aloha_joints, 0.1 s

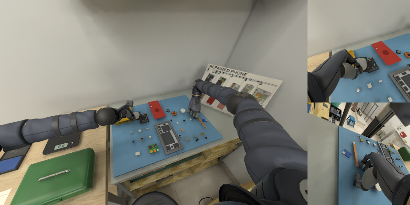R joints 78 40 -102 38 115 -104 -155, 522 -416 888, 0 0 -100, -88 47 0, 12, tips 17 27 106, 17 66 107, 6 43 75, -10 40 66, -22 39 60. L joints 82 35 -98 113 37 -57 109, 534 2 983, 3 -47 -88, -100 -7 0, 0, tips 14 -42 124, 17 -52 126, 6 -45 63, -10 -43 56, -22 -42 51. Torso joints 741. Base. Camera 130 -20 1459, 71 -18 -68, -24 -97 0
[1.437, 0.604, -1.718, 1.975, 0.652, -0.994, 1.904, 0.00, 0.014, -0.042, 0.124, 0.017, -0.052, 0.126, 0.006, -0.045, 0.063, -0.010, -0.043, 0.056, -0.022, -0.042, 0.051, 1.358, 0.692, -1.773, 0.662, 2.014, -1.823, -2.700, 0.13, 0.017, 0.027, 0.106, 0.017, 0.066, 0.107, 0.006, 0.043, 0.075, -0.010, 0.040, 0.066, -0.022, 0.039, 0.060, 0.741, 0.000, 0.000, 0.000]

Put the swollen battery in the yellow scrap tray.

[1.463, 0.672, -1.750, 1.854, 0.733, -0.840, 1.777, 0.00, 0.021, -0.069, 0.111, 0.023, -0.023, 0.111, 0.006, -0.045, 0.063, -0.010, -0.043, 0.056, -0.022, -0.042, 0.051, 1.352, 0.687, -1.773, 0.654, 2.014, -1.819, -2.707, 0.15, 0.017, 0.027, 0.107, 0.016, 0.069, 0.110, 0.006, 0.043, 0.075, -0.010, 0.040, 0.066, -0.022, 0.039, 0.060, 0.741, 0.000, 0.000, 0.000]
